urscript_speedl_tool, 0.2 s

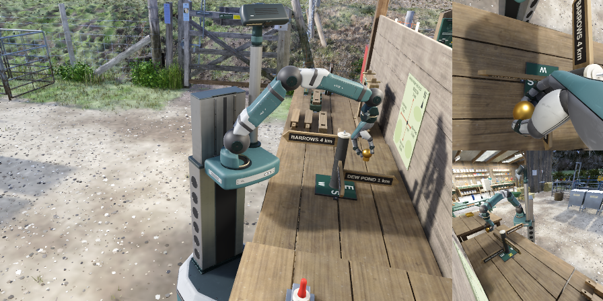R 606 637 1283, 36 81 -47, -52 59 62, 33, tips 16 22 124, 21 69 126, 3 70 125. Base. Camera 931, 0 44 90, 100 -1 0

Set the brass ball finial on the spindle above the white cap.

speedl(in_tool([-0.079, 0.033, -0.133, 0.02, -0.41, -0.55]), a=5)
rq_move(208)
set_thumb([0.000, 0.000, 0.000])
set_index([0.000, 0.000, 0.000])
set_middle([0.000, 0.000, 0.000])
set_base([0.000, 0.000, 0.00])
